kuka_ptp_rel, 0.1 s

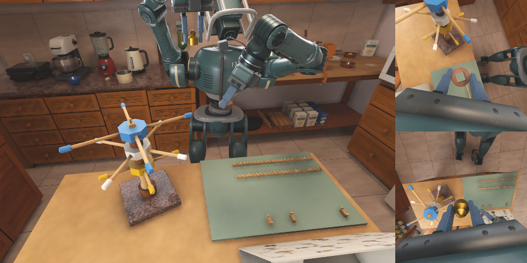R joints 153 11 -117 57 -32 115 -155, 396 -92 536, 0 0 -100, -33 94 0, 33. L joints 113 17 -83 60 -56 94 -53, 514 17 386, -7 -45 -89, -96 26 -6, 40. Torso joints 437. Base. Camera 1074 3 655, -82 -11 -56, -11 99 -3

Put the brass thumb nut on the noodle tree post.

R: PTP_REL {A1 0.05, A2 0.12, A3 0.00, A4 0.13, A5 0.00, A6 -0.03, A7 0.01}
R: GRIP(0.4)
L: PTP_REL {A1 0.03, A2 -0.05, A3 0.00, A4 0.01, A5 -0.01, A6 -0.01, A7 0.06}
L: GRIP(30.4)
SET_base({forward 2.2, left -12.2, turn_left 0.57})
